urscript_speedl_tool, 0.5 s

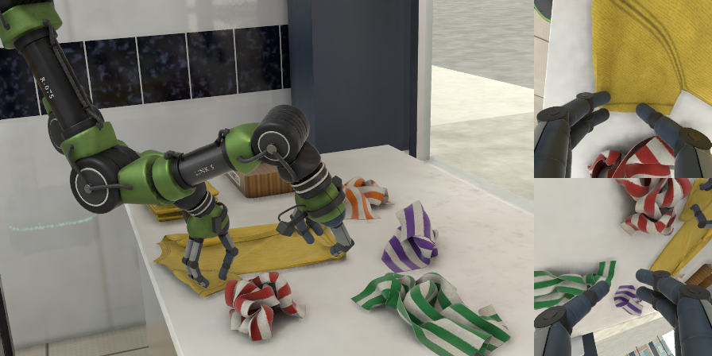R 74 461 1075, 8 82 56, -68 -37 63, 30, tips 0 -25 145, 12 23 146, -12 23 146. L -145 612 1275, 0 100 -9, 83 5 56, 30, tips 0 24 145, 12 -23 147, -12 -23 147. Base. Camera 644, -2 30 95, 100 5 0

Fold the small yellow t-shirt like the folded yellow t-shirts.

speedl(in_tool([0.000, 0.000, 0.000, 0.00, 0.00, 0.00]), a=5) # right
rq_move(193) # right
set_thumb([0.000, 0.000, 0.000]) # right
set_index([0.000, 0.000, 0.000]) # right
set_middle([0.000, 0.000, 0.000]) # right
speedl(in_tool([0.001, 0.001, 0.015, 0.00, 0.00, 0.00]), a=5) # left
rq_move(195) # left
set_thumb([0.000, 0.000, 0.000]) # left
set_index([0.000, 0.000, 0.000]) # left
set_middle([0.000, 0.000, 0.000]) # left
set_base([0.000, 0.000, 0.000])
